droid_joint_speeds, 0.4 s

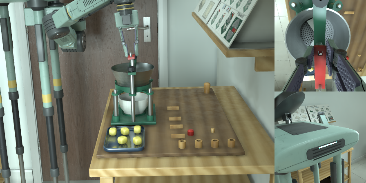R joints 98 108 -68 69 -83 108 -114, 519 -523 262, 10 -11 -99, 99 0 10, 23. Torso joints 618. Base. Camera 550 -2126 589, -1 96 -29, 100 0 -3

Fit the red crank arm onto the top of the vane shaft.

[-0.02, 0.00, -0.02, -0.04, -0.01, -0.01, -0.02, 1.00, 0.000, 0.000, 0.000, 0.000]
